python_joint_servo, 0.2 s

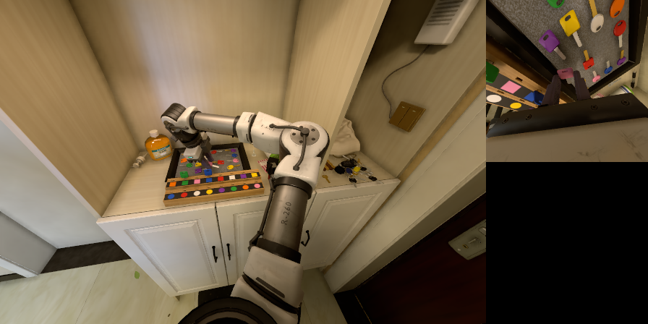R joints 43 112 -89 98 -87 97 -12, 778 6 58, 16 -32 -93, 89 -36 28, 26. Torso joints 686. Base. Head -12 38. Camera 254 -18 457, 77 -17 -61, -21 -98 0
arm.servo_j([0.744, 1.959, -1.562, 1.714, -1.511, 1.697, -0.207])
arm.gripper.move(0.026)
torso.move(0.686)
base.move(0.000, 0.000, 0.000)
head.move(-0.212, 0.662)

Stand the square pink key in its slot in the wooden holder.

arm.servo_j([0.811, 1.953, -1.501, 1.797, -1.519, 1.625, -0.054])
arm.gripper.move(0.000)
head.move(-0.213, 0.662)
